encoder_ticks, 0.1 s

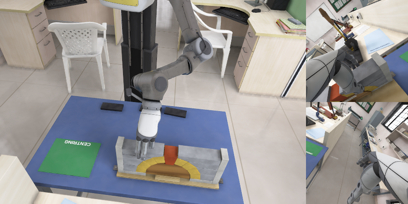R joints 44 106 -33 122 -93 60 -140, 488 -376 495, 0 0 -100, 100 0 0, 104, tips 9 -10 133, 25 112 135, 7 113 135, -11 113 131. L joints 25 41 -27 88 21 -65 49, 702 407 162, 2 -2 -100, -95 -30 -1, 58, tips 12 -13 134, 26 -87 136, 7 -87 136, -11 -45 63. Torso joints 906. Base. Camera 1141 606 799, -70 -27 -66, -39 92 4
2544,3258,1677,3436,987,2733,459,104,9,-10,133,25,112,135,7,113,135,-11,113,131,2331,2512,1744,3049,2284,1304,2601,58,12,-13,134,26,-87,136,7,-87,136,-11,-45,63,906,0,0,2048

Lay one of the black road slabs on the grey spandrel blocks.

2544,3258,1677,3436,987,2733,459,104,9,-10,133,25,112,135,7,113,135,-11,113,131,2331,2512,1744,3049,2284,1304,2601,70,12,-8,134,26,-93,136,7,-93,136,-11,-44,69,907,0,0,2048
